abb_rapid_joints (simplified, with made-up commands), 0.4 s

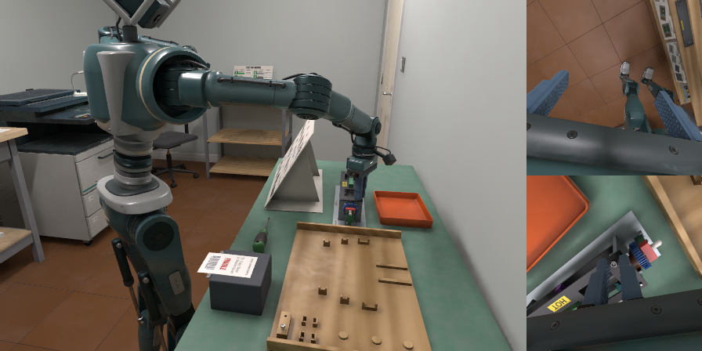R joints 88 57 -112 72 -83 68 89, 507 -434 91, -1 1 -100, -97 -24 0, 14. L joints -31 114 31 121 107 -78 42, 367 327 270, 0 0 -100, 0 -100 0, 110. Torso joints 511. Base. Camera -343 -1042 532, 58 73 -35, 78 -62 -1
T_ROB_R: MoveAbsJ [88.0,57.3,-111.9,71.6,-82.7,67.6,89.1], v10, fine, tool0;
T_ROB_R: g_MoveTo 14.5;
T_ROB_L: MoveAbsJ [-30.7,113.5,31.4,120.9,106.7,-78.5,41.5], v10, fine, tool0;
T_ROB_L: g_MoveTo 110.0;
Set_torso [510.5];
Set_base [0.0,0.0,0.0];

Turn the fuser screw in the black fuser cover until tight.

T_ROB_R: MoveAbsJ [87.7,57.6,-111.3,72.1,-83.4,67.6,33.1], v10, fine, tool0;
Set_base [0.1,0.1,0.0];
